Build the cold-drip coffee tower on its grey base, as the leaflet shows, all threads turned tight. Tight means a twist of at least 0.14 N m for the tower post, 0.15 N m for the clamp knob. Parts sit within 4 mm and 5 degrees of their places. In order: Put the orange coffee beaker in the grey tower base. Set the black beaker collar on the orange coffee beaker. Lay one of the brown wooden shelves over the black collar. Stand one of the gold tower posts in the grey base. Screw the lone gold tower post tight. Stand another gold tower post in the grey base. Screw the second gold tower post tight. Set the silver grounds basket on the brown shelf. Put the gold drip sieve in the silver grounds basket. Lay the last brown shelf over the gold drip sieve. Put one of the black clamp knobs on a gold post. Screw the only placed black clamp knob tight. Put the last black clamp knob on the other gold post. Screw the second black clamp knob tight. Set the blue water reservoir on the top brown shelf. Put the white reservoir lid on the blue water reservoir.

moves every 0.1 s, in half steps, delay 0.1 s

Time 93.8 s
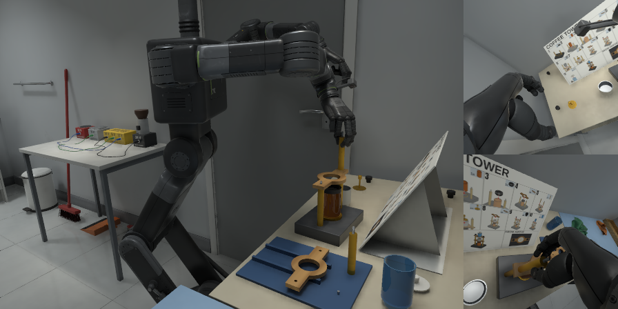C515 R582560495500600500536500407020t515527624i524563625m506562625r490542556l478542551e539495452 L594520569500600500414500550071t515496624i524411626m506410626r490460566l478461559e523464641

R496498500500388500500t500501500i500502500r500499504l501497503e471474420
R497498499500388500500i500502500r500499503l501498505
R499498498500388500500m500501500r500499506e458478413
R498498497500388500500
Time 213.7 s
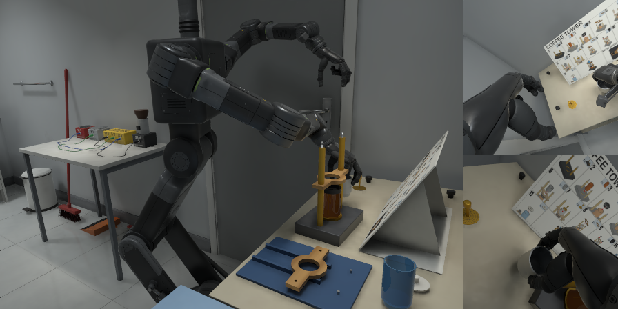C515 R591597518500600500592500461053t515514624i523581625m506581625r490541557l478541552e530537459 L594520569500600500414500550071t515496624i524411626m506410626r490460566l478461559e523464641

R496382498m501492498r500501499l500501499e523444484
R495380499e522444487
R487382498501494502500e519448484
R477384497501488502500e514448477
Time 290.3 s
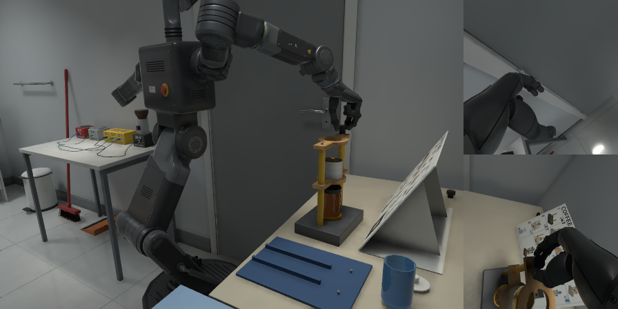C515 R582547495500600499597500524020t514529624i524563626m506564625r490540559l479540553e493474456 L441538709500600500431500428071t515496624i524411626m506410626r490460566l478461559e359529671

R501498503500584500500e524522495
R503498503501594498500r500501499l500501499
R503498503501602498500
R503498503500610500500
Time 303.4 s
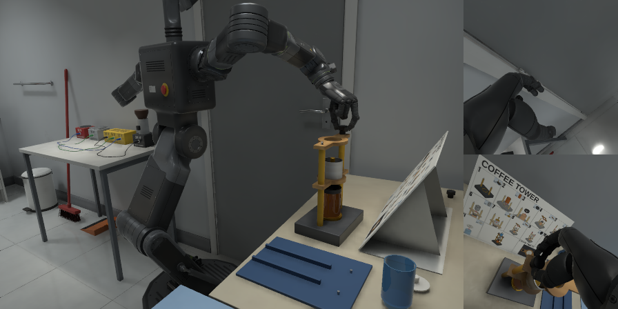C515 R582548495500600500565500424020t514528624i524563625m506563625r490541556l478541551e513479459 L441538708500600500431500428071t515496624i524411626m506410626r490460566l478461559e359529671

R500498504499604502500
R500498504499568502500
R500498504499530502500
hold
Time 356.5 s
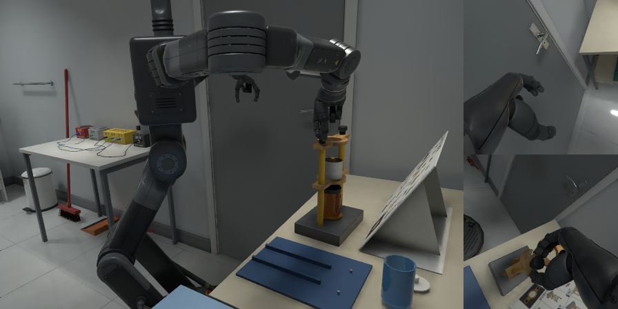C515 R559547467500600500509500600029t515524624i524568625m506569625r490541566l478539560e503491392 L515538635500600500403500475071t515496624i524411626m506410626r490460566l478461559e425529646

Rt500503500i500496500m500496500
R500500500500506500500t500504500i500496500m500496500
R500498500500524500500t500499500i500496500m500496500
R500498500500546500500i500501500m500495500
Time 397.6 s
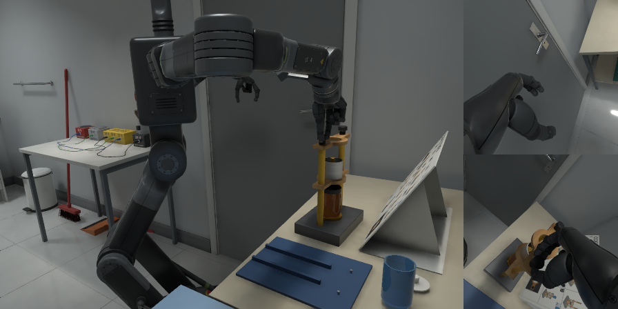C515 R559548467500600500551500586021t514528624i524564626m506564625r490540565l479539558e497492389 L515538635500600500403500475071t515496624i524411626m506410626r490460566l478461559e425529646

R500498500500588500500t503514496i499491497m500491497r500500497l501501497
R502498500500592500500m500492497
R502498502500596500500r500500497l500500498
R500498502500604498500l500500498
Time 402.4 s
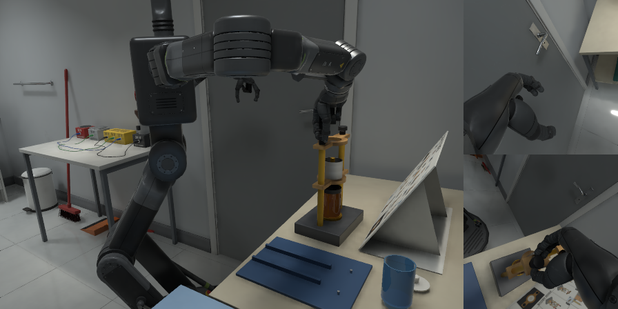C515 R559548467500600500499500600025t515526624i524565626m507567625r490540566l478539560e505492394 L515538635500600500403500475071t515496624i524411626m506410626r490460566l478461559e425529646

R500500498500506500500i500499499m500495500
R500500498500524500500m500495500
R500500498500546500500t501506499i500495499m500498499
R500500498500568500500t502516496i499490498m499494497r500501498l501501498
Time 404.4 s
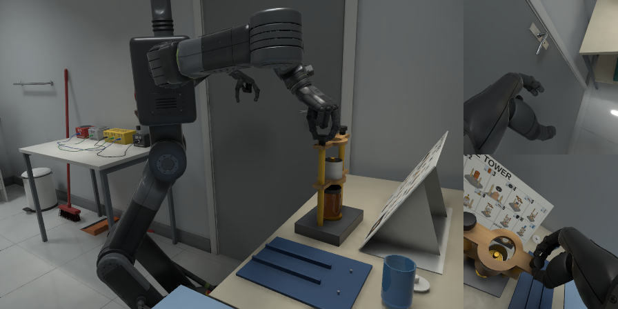C515 R559548467501600501573500432019t513528624i524562625m507562625r490543556l478542551e521489407 L515538635500600500403500475071t515496624i524411626m506410626r490460566l478461559e425529646

R503498504500560502500e535464551
R503498504500560502500e531458554
R502498502500562500500e527456552
R502498502498560500500e522456549
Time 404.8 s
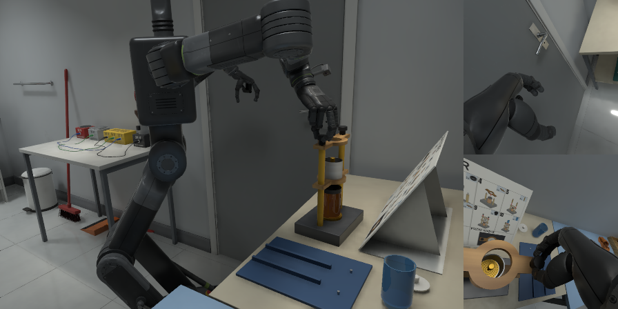C515 R559548467500600501542500409019t513528624i524562625m507562625r490543556l478542551e527483416 L514538635500600500403500475071t515496624i524411626m506410626r490460566l478461559e425529646

R502498502498544500500
R502496502500522502500t508525491
Re501490508
R502498502
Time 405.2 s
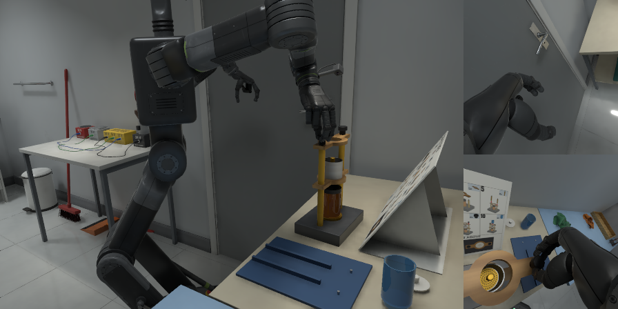C515 R559548467500600500518500402019t513529624i524562625m507563625r490543556l478542551e530478422 L515538635500600500403500475071t515496624i524411626m506410626r490460566l478461559e425529646

hold
hold
R502498502500498500500t505516496i498490497m499493497
R502498502500494500500t501503500i500498500m500499500e499486504
R502498502500482500500t500499500i500501500m500501500e494476501
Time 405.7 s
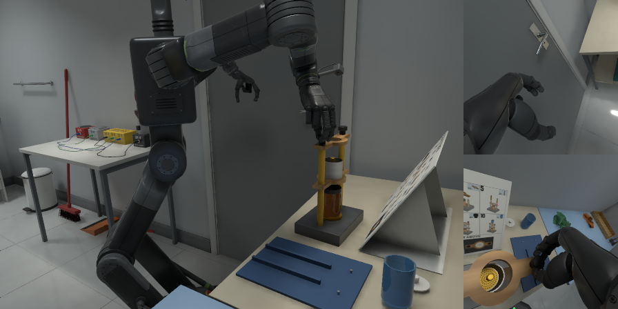C515 R559548467500600500518500402019t513528624i524562626m506563625r490543556l478542551e530477423 L514538635500600500403500475071t515496624i524411626m506410626r490460566l478461559e425529646

R502498502500466502500t500499500i500501500m500501500
R502498502500438502500t500498499i500502499m500502499
R502500500500414502500t500498499i500502499m500502499
R500498498500400500500t501494500i500508500m500506500r500498502l500499502
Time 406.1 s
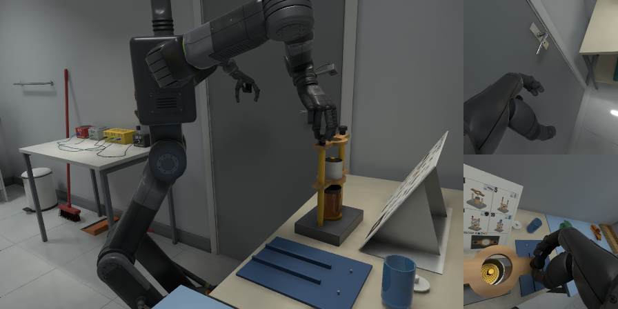C515 R559548467500600500538500408024t513526624i525564626m506566626r490543556l478542551e528474421 L515538635500600500403500475071t515496624i524411626m506410626r490460566l478461559e425529646

R500498498500396500500t501496501i499507500m500507500r500499504l500499503
R500498498500396498500t502498501i499504500m500504500r500498507l501498505
R500500498500402498500l501499503e424524421
R499500496500434498500r500500504l501498503
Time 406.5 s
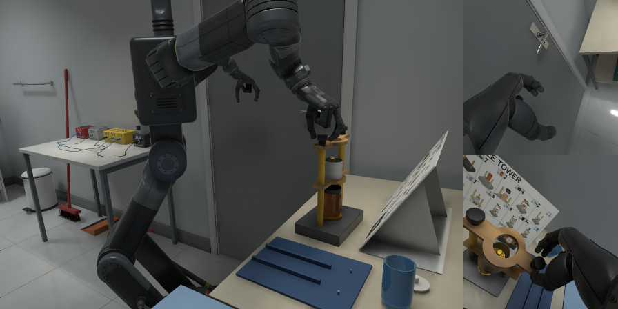C515 R559548468500600500588500452036t514522624i524572625m506572625r490541560l478541554e518477407 L515538635500600500403500475071t515496624i524411626m506410626r490460566l478461559e425529646

R500498498r500500502l501499503
Rr500500502
Rl500500502
Rr500500502
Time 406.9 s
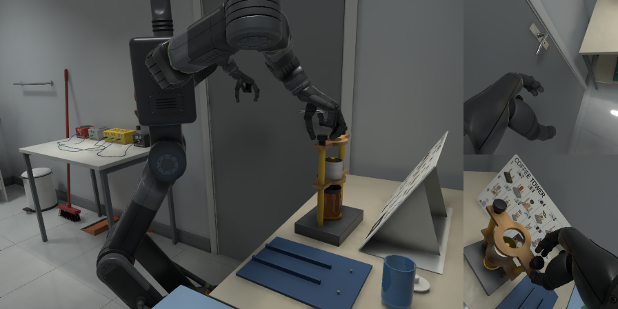C515 R559548467501600500598499479035t515522624i524572625m506572625r490541564l479539558e511479400 L514538635500600500403500475071t515496624i524411626m506410626r490460566l478461559e425529646

Rt500505500i500495500m500495500r500499501l500500501
R500500498500500502500
Rt500505500i500495500m500495500
Rt500505500i500495500m500495500
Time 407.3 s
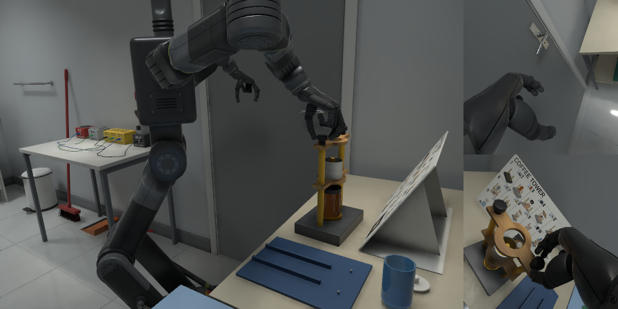C515 R559548467500600500598500479028t515525624i524568625m506568625r490540566l479539559e511479400 L515538635500600500403500475071t515496624i524411626m506410626r490460566l478461559e425529646

R502500498500502500500t500500499i500495500m500495500
Rt500499500i500495500m500495500
R502500498500510500500t500506499i499498499m500498499
R500500500500520500500t501517496i499495498m500495497r500501498l500500498
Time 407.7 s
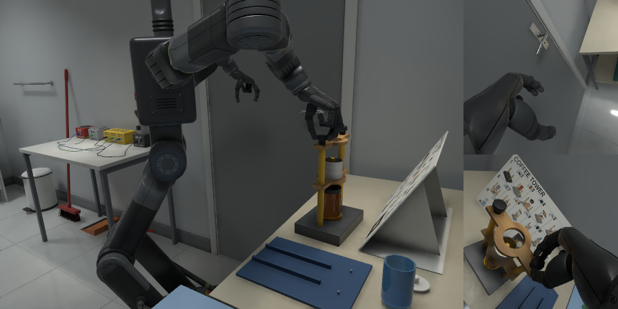C515 R559548467500600500598500478023t515526624i524563626m506564626r490540566l479539559e511479400 L515538635500600500403500475071t515496624i524411626m506410626r490460566l478461559e425529646

R500500500500534500500t502527491i498491496m499491495r500500497l501500497
R502500498500546500500t504528490i498488496m499488495r500500497
R502498498500554500500m499487495r500500497l501501497e542484544
R502498498500558500500r500500497
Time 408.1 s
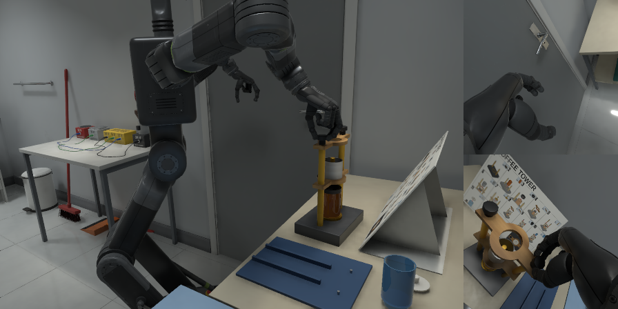C515 R559548468500600500592500460019t513529624i524562625m506564625r490540563l479539557e515477404 L514538635500600500403500475071t515496624i524411626m506410626r490460566l478461559e425529646

R502498498500558500500r500500497l500500498
R502500498500558500500r500500497l500500498
R500500498500556500500e534494545
R500498498500556500500t508527490r500501497l500501498
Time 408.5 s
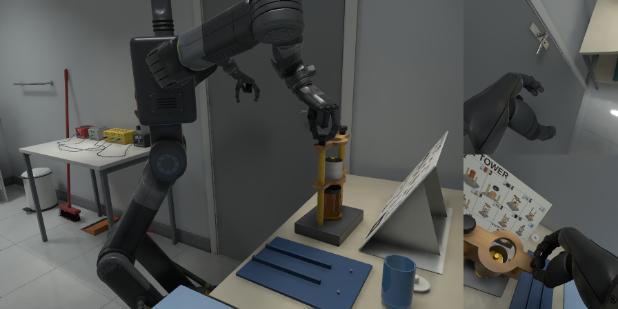C515 R559548468500600500570500429019t511529624i524562625m506564625r490540560l479540554e523476413 L515538635500600500403500475071t515496624i524411626m506410626r490460566l478461559e425529646

R499498496500556500500
R499500496500558502500
R500500498500558502500t511526490m500486494r499501499l500501499
R498500498500556500500e520498533
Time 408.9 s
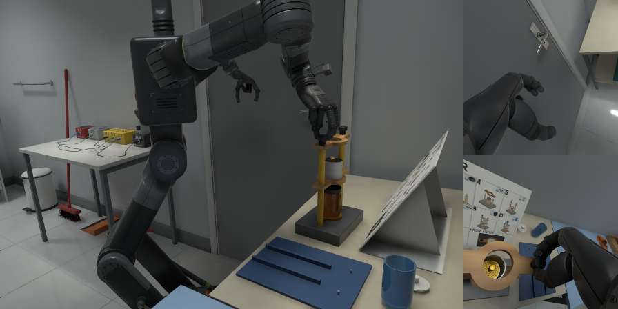C515 R560548468500600500540500408018t510529624i524561625m506564625r490541557l479541552e528476420 L515538635500600500403500475071t515496624i524411626m506410626r490460566l478461559e425529646

R498498498500546500500e512488526
Rt513526491r500502499
hold
R498498498502502500500
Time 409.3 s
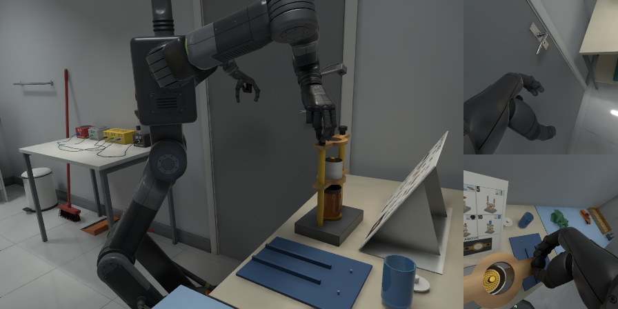C515 R560548468500600500512500401018t510530623i524561625m507566625r490542556l478541551e531475425 L515538635500600500403500475071t515496624i524411626m506410626r490460566l478461559e425529646

Rt515526490m498484493
Rt512520494i498492497m498488495
R498500498500498500500t504507499i499497499m500496499
R498500498500494500500t499500500i500501500m501500500
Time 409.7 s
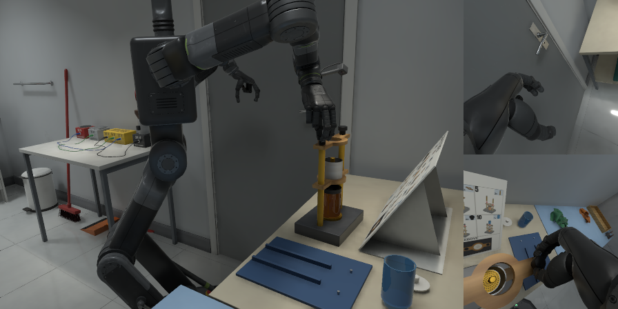C515 R560548468500600500511500401018t511530624i524561625m506566625r490543556l478541551e531475425 L515538635500600500403500475071t515496624i524411626m506410626r490460566l478461559e425529646

R496500499500482500500t499499500i500501500m501501500
R498500498500466500500t500499500i500502500m500502500
R497500496500434500500t500498500i500502500m500502500
R499500496500404500500t500494500i500505500m500505500r500499501l500499501e461492446
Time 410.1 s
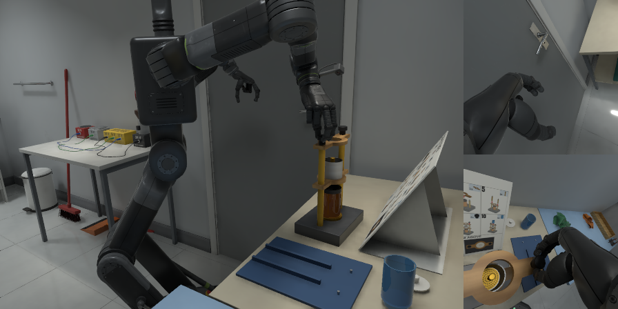C515 R559548468500600500522500402023t510528624i525564625m507568626r490543556l478541551e530474424 L515538635500600500403500475071t515496624i524411626m506410626r490460566l478461559e425529646

R499498496502386500500t503493500i499507500m500505500r500499502l501498503
R500498498502382500500t504496500m499502499r500498506l501498505e429502412
R498498498500382500500r500499504l500500504e419532402
R500498498500388498500t502500500m499499500r500497504l500500502
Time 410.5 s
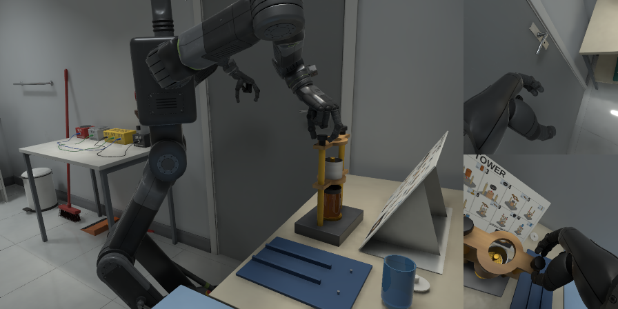C515 R559548467499600500578501437035t513522624i524571625m507573625r490542559l479539554e521474411 L515538635500600500403500475071t515496624i524411626m506410626r490460566l478461559e425529646

R502498498500424498500r500498503l500500502
Rr500499503
hold
Rr500501502l501500502
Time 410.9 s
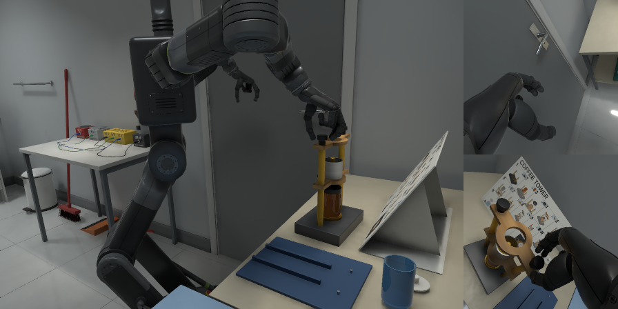C515 R559548467500600500599500485035t514522624i524571625m506572625r490539564l478539557e509480398 L514538635500600500403500475071t515496624i524411626m506410626r490460566l478461559e425529646

R502500500500500500500
hold
R500500498
hold
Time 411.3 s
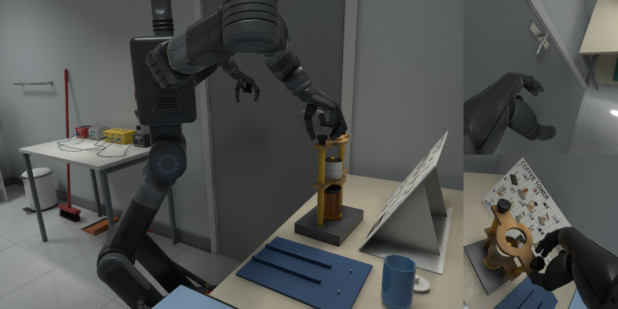C515 R559548467500600500599500485035t514522624i524571625m506572625r490540566l479539559e509480398 L515538635500600500403500475071t515496624i524411626m506410626r490460566l478461559e425529646

hold
R500498500
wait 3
Rt501504500i500496500m500495500
hold
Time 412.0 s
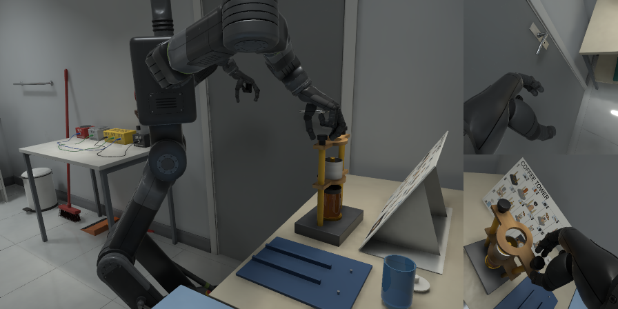C515 R559548467500600500599500485035t514522624i524571625m506571625r490540566l479539559e509480398 L515538635500600500403500475071t515496624i524411626m506410626r490460566l478461559e425529646

Rt500504500i500496500m500495500
Rt500503500i500496500m500495500
R500500500500502500500t500503500i500496500m500495500
R500500500500504500500t500499500i500496500m500495500
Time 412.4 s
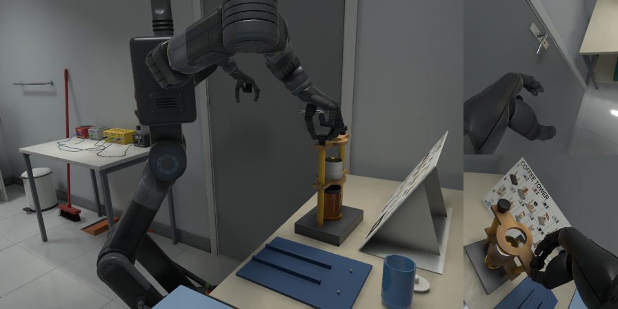C515 R559548467500600500599500485024t515526624i524566625m506565626r490540566l479539559e509480398 L515538635500600500403500475071t515496624i524411626m506410626r490460566l478461559e425529646

R500500500500514500500i500496500m500500499
R500500500502528502500i500496500m500500499
R500500500502542502500t501506499i499498499m500495498
R500500500500550500500t501516496i499494498m500490497r500500498l500500498
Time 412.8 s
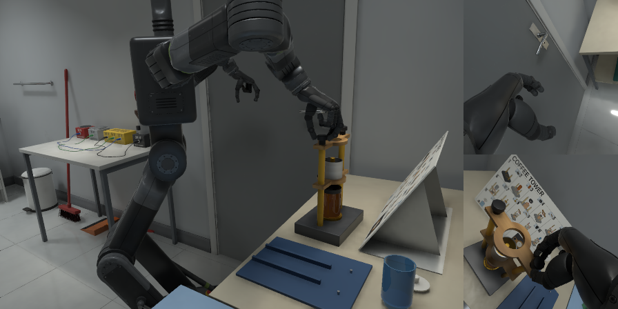C515 R559548468500600500596500473024t515525624i524563626m506565625r490540566l479539559e511480400 L515538635500600500403500475071t515496624i524411626m506410626r490460566l478461559e425529646

R500500498498556500500t502524493i498490496m499486495r500500497
R498500498500556500500t503522493r500500497l501500497
R498498498500558500500t505523493i498490497m499485494r500500497
R497500496500558500500t508524492i498490497m500484493r500500497l501501498e538492546
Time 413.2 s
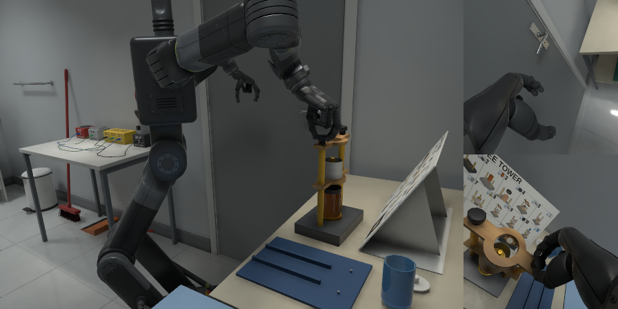C515 R559548468500600500581500441019t511529623i524561624m506564626r490540563l479539556e519478408 L515538636500600500403500475071t515496624i524411626m506410626r490460566l478461559e425529646

R497500496500556502500r500500497l500500498
R497500496500558502500t511524492m499483493r500500497l500500498
R495500497500558502500
R495500497500558502500t514524492i498492497m498482492r500501498l500501498e524496537
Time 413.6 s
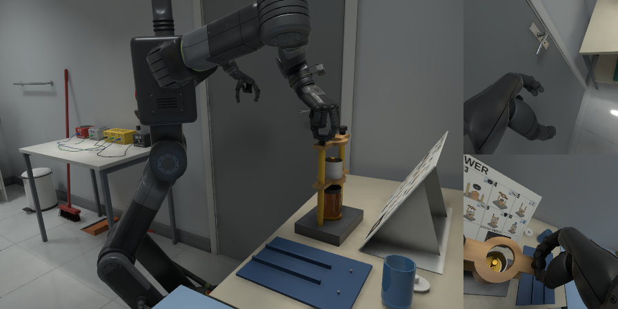C515 R560548468500600500554500416018t508529623i524559624m507565626r490540559l479540554e525477416 L515538635500600500403500475071t515496624i524411626m506410626r490460566l478461559e425529646

R493500497500558502500
R493500497500556502500t516524491r500501498l500501498e516478534
R493500497500538500500
hold
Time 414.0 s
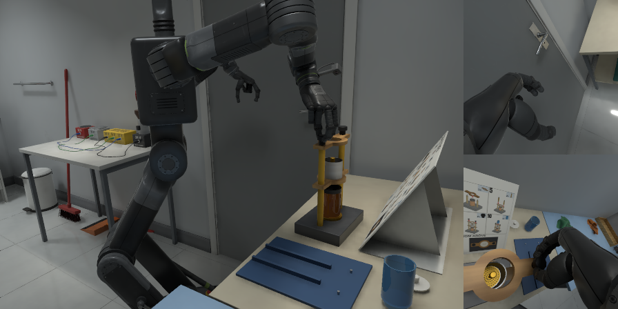C515 R560548468500600500522500402016t515531623i524558624m506566626r490541557l478541552e530476422 L515538635500600500403500475071t515496624i524411626m506410626r490460566l478461559e425529646

Rt503521493i498492497m499478490r499502499l500501499
Rt494515495m499484494
Ri499494498m499486495
Rt492510496i499493497m499488495
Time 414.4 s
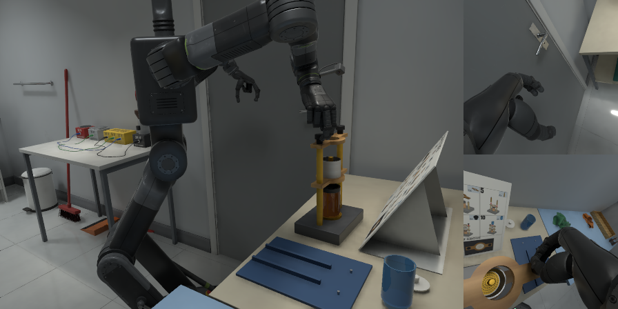C515 R560548467501600500517500402000t526545619i522555623m506557624r490543556l478542551e530474424 L515538635500600500403500475071t515496624i524411626m506410626r490460566l478461559e425530646

R494500503500500502500t495506498i500495499m500490496r500500501l500500501
Rt492494502i501504501m500500499r500500503l501498504
Rt490480505i501514502m500511501r500498508l501498506
Rt490476505i501516501m500515500r500499506l501498506
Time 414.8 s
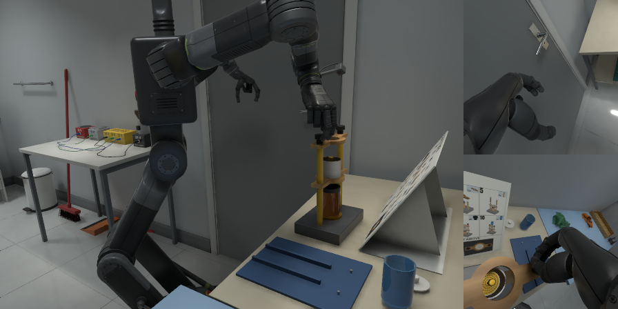C515 R560548467500600499517499401000t525545620i523558624m506559625r490542558l478541553e530474424 L515538635500600500403500475071t515496624i524411626m506410626r490460566l478461559e425529646

R492500503t488472505i501512501m500513501r500499503l500499504
Rt487474503m500506500r500500502l500499503
Rt493489500i500502500r500500502l500500502
Rt500501500r500500502
